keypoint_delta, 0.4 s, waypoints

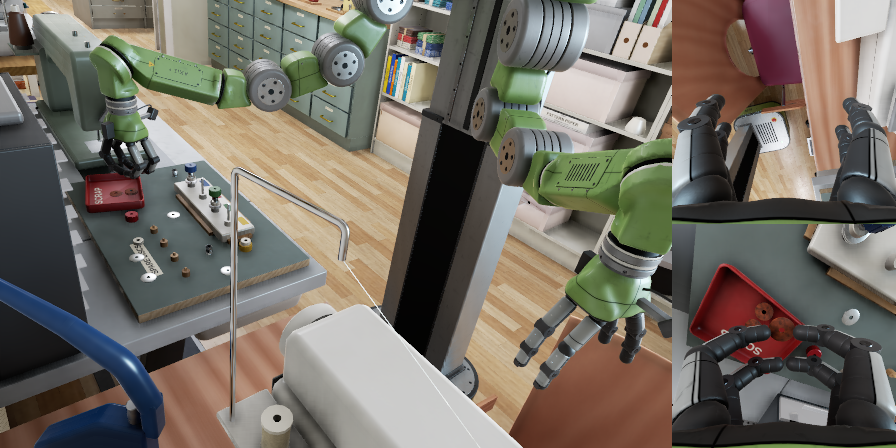R -401 536 1005, 2 100 1, 90 -1 -44, 21, tips 19 -20 131, 18 17 131, -18 10 127, -18 -9 127. L 366 443 458, 0 100 0, -93 0 -38, 126, tips 18 74 147, 18 -74 147, -18 -74 147, -18 74 147. Base. Camera 625, 6 52 85, 99 -12 0

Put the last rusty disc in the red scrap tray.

R443526510521500502471501492t499508496i500490495m500500500r500502501 L500500500500500500500500500 B500500500
